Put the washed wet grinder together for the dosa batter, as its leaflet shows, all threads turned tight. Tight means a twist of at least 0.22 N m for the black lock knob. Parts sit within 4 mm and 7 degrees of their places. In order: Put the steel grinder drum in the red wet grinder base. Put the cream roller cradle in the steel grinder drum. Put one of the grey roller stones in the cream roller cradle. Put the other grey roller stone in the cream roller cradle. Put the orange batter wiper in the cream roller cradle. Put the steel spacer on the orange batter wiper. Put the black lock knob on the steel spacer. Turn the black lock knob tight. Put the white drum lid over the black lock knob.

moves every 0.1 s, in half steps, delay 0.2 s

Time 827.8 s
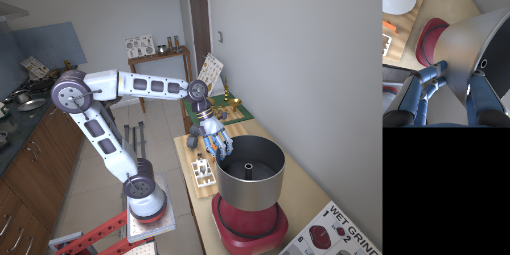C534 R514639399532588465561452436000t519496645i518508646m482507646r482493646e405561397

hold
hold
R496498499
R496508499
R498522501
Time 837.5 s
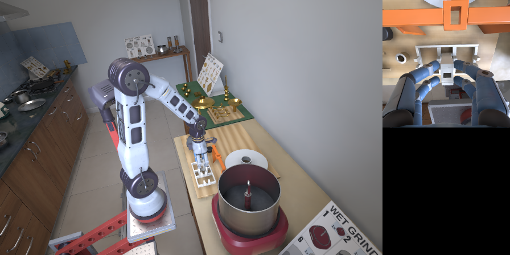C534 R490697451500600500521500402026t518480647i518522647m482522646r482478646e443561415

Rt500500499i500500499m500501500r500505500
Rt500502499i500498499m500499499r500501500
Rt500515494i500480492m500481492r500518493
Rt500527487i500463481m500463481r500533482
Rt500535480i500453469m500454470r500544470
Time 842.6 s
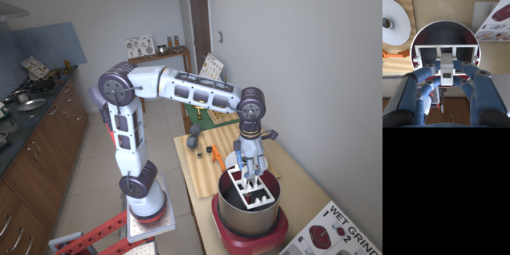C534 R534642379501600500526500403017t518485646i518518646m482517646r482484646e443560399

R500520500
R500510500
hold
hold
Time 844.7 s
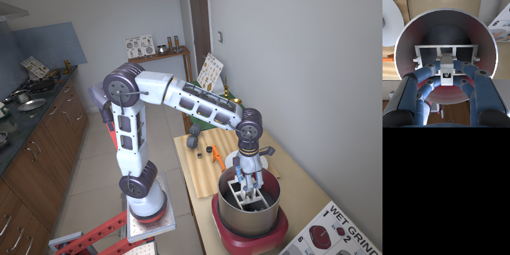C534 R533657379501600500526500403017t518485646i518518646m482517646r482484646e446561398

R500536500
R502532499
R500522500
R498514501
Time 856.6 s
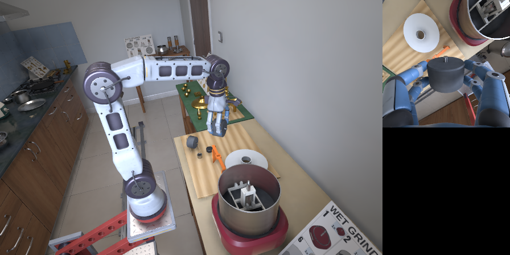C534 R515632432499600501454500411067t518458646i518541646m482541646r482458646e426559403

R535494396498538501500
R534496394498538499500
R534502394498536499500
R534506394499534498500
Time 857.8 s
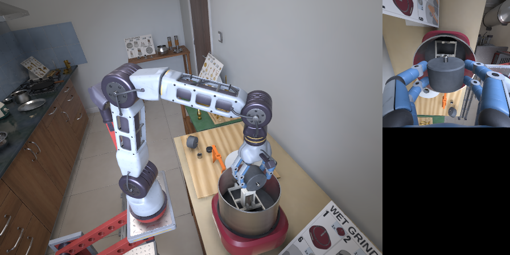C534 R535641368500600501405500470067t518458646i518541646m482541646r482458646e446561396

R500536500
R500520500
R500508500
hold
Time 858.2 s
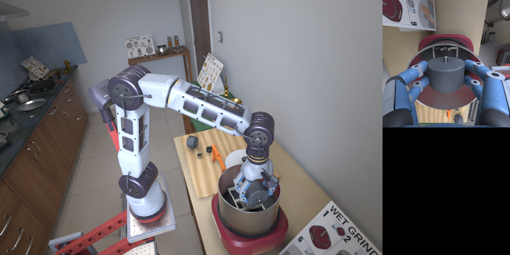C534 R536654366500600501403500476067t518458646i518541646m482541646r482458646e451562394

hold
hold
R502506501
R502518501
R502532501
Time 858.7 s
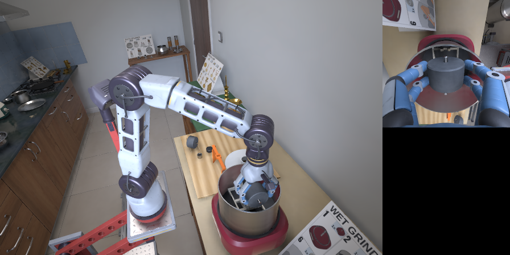C534 R536655366500600500403500476067t518458646i518541646m482541646r482458646e451562394

R500544500498500501500
R500552500
R500552500
R500548500
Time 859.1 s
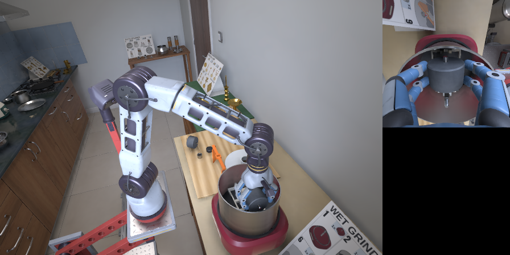C534 R537664366500600500403500476067t518458646i518541646m482541646r482458646e454563393

R500544500
R500532500
R500522500
R500516500
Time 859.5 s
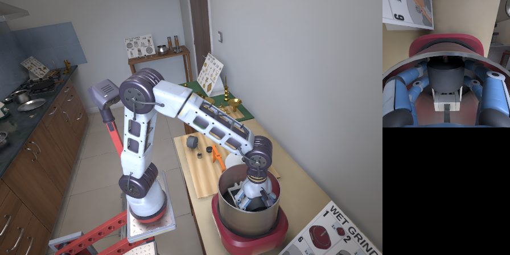C534 R537674366500600500403500476067t518458646i518541646m482541646r482458646e458565392

R500514500
R498510501
R498508501
hold
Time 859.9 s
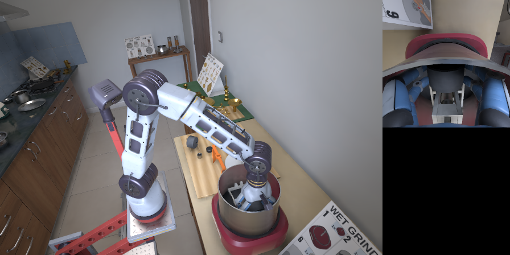C534 R537679366500600500403500476067t518458646i518541646m482541646r482458646e461565391

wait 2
R500500500t500519497i500472495m500472494r500527495
Rt500499500i500499500m500499500r500500501
R500498500i500501500m500501500r500499500
hold
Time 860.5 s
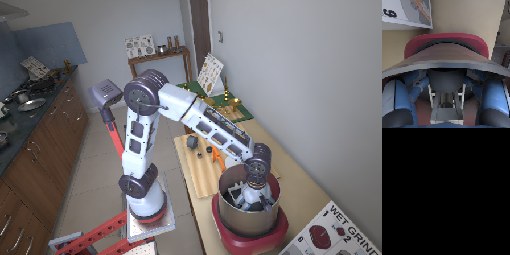C534 R537681366500600499403500476068t518458646i518542646m482542646r482457646e461566391

Rt500501500
Rt500499500i500501500m500501500r500500499
Rt500498500i500502500m500502500r500498500
Rt500498500
hold
Rr500500501
Rt500501500r500501500
Rt500497500i500504500m500504500r500498500
Rr500497500
hold
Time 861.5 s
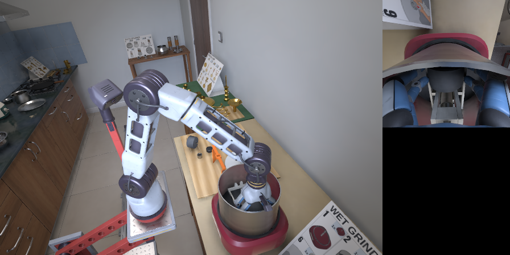C534 R537681366500600499403500476076t518454646i518545646m482545646r482454647e461566391

Ri500502500
Rr500499500
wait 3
R500488500
R500474500
R500452500
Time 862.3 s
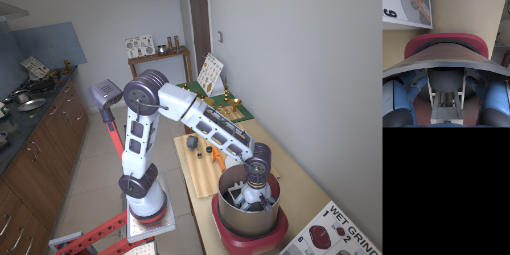C534 R537681366500600499403500476083t518451646i518549646m482549646r482451647e461566391

R500434500
R500422500
R500420500
R500424500
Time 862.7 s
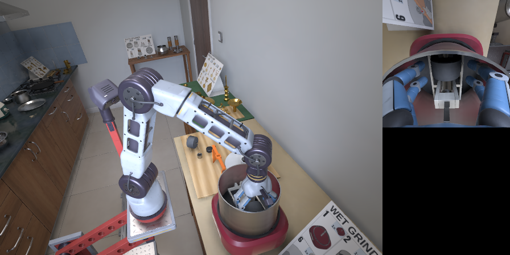C534 R537671366500600499403500476083t518451646i518549646m482549646r482451647e457564392

R499434502
R494450514501492502500
R489462532500480500500
R477470557500464500500
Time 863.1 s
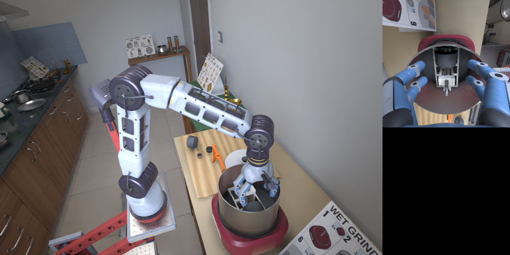C534 R536655366500600499403500476083t518451646i518549646m482549646r482451647e451562394

R468474578501450502500
R463482590501442502500
R463490590502438499500
R463496588502438499500
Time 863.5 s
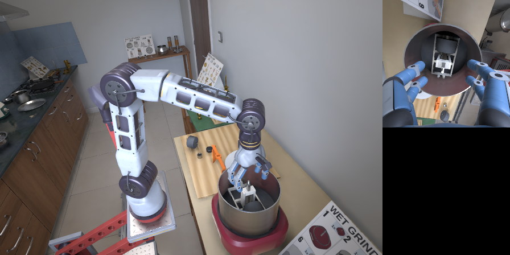C534 R532647377500600499412500452083t518451646i518549646m482549646r482451647e443560399

R464504585501438502500
R466508583501436502500
R469512580502436499500
R468514578502438499500
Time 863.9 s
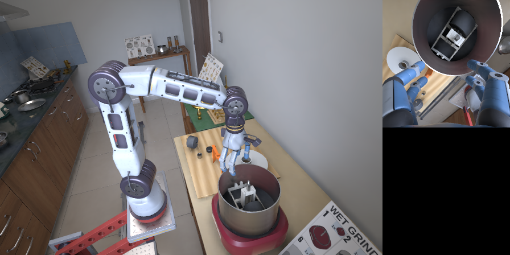C534 R524646397500600499444499417083t518451646i518549646m482549646r482451647e432559402

R470516575501438502500
R471518573501438502500
R471520571502438501500
R471518571502438501500
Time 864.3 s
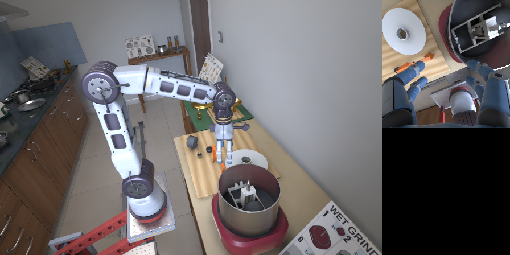C534 R517649414500600499488499401083t518451646i518549646m482549646r482451647e427559403

R471520571502438499500
R472522568502438499500
R472524568502438501500
R472526568501438502500
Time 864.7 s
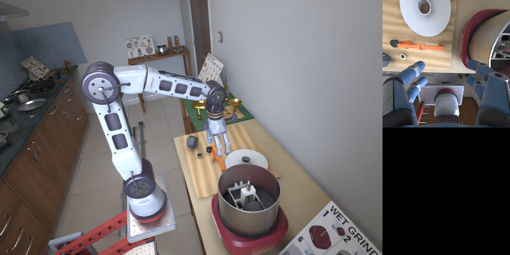C534 R511653428500600499530499404083t518451646i518549646m482549646r482451647e425559402

R471526567500438500500
R472526568502438499500
R472526568502438501500
R472528568502438501500
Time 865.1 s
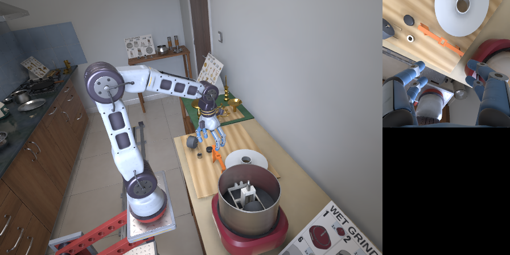C534 R504659444500600499574499433083t518451646i518549646m482549646r482451647e427559403

R472528568501438502500
R472530568500438500500
R472530570502438499500
R471532571502438501500
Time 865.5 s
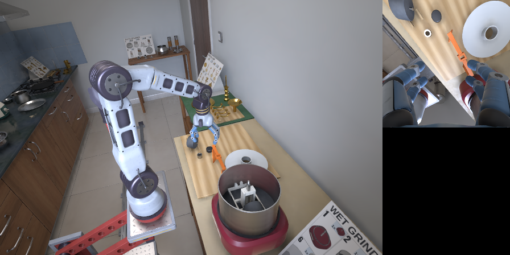C534 R498664458500600500595500469083t518451646i518549646m482549646r482451647e432559407

R471532573501438502500
R469534573501436502500
R470536575502436499500
R468538578502438499500
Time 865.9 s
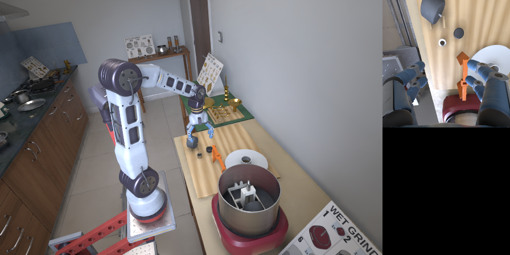C534 R491672475500600499598500522083t518451646i518549646m482549646r482451647e437560415

R467540580502440501500
R467540580501442502500
R470538575500448500500
R475532564502458499500
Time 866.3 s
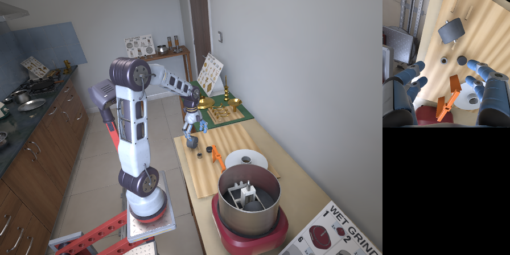C534 R484680492500600500577500564083t518451646i518549646m482549646r482451647e442563427

R479524550502468501500
R485516534501478502500
R492512521500486500500
R496506509
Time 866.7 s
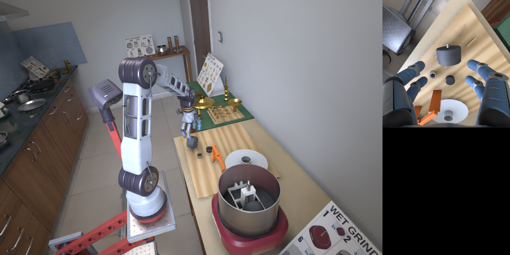C534 R478687506500600500551500586083t518451646i518549646m482549646r482451647e444567439

hold
hold
R498512501502500501500t500499500i500501500m500502500r500499500
R498526501t500496500i500504500m500505500r500496500
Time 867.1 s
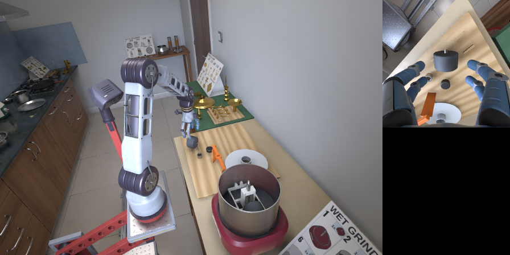C534 R477689509500600500546500589083t518451646i518549646m482549646r482451647e445568441

R498546501
R498560501500498500500
R500560500r500498500
R499548498
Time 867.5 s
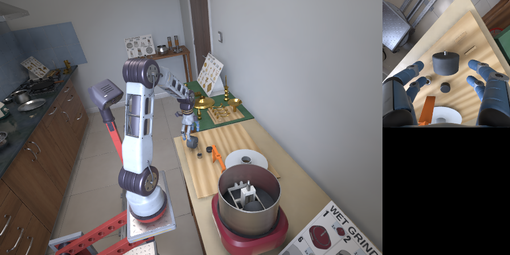C534 R477693509499600501546500589087t518449646i518551646m482552646r482449647e446569444

R499534498
R500522500
hold
R500502500
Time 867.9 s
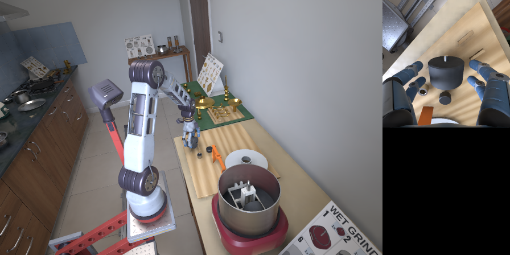C534 R477705509499600500545500589090t518447646i518553646m482554646r482447647e449573450

R500500500
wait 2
Rt500503500i500498500m500497500r500501500
Rt500506500i500495500m500494500r500505500
hold
Ri500494500m500494500r500505500
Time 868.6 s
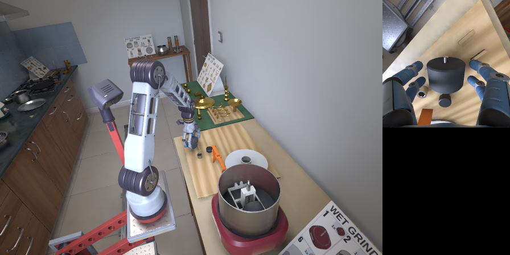C534 R477707509499600501545500589090t518447646i518553646m482553646r482447647e450574451

Ri500495500m500494500r500505500
Ri500495500m500494500r500505500
Rt500502500i500495500m500495500r500505500
Rt500503500i500495500m500495500r500505500
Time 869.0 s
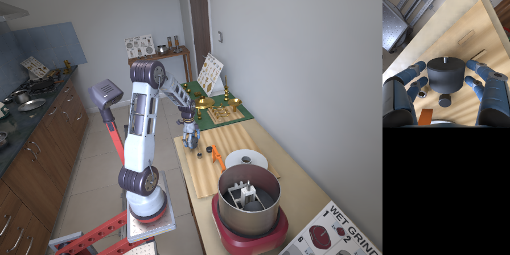C534 R477707509499600501545500589078t518453646i518547646m482546646r482452647e450574451

Rt500504500i500499500m500500501r500501500
Rt500504500r500499500
Rt500501500
Rt500513499i500479498m500478497r500520498
Rt500527495i500459490m500459489r500540490
Rt500538490i500446480m500446479r500553481
Ri500448480m500448479
hold
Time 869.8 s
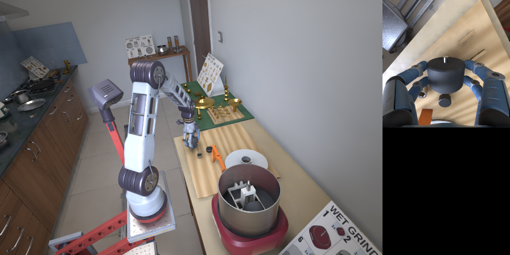C534 R477707509499600501545500589068t518458646i518542646m482541647r482458646e450574451

hold
R500488500
R501474496500502500500
R508450483500504500500
R516430468500508500500
R523416452500512500500
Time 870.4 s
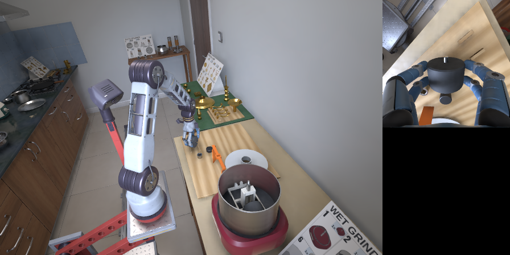C534 R477704508499600501546500589068t518458646i518542646m482541647r482458646e449573449

R526412440500516500500
R531414433499516498500
R533418428499516498500
R535424421500518500500
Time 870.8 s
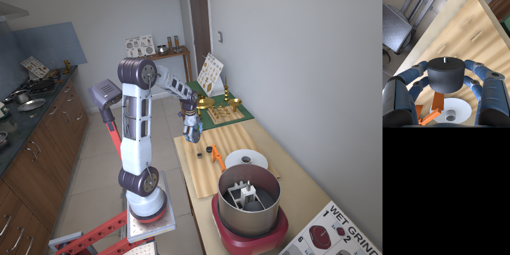C534 R482686497499600501554499584068t518458646i518542646m482541647r482458646e445566434

R537428419498520501500
R538434416498520501500
R540436414498520501500
R541440411500520500500
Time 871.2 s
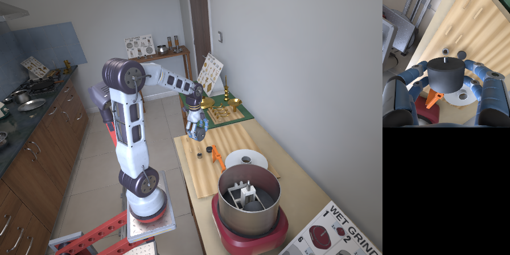C534 R490670480500600501565499576068t518458646i518542646m482541647r482458646e438561418

R543444411499520498500
R542448407498520499500
R544452406498522499500
R543456404498522501500
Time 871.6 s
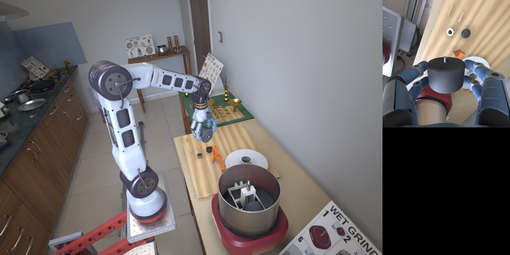C534 R499658460500600502576499565068t518458646i518542646m482541647r482458646e431559407

R545458404498520501500
R547462403498520499500
R546466401498520499500
R546468399500520500500
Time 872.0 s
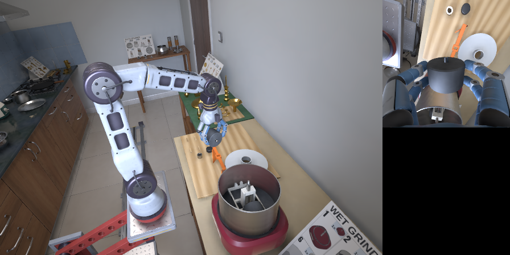C534 R508649440500600501585500553068t518458646i518542646m482541647r482458646e426559403

R546472399500518500500
R548478399498518499500
R548484399498518499500
R548494399498516501500
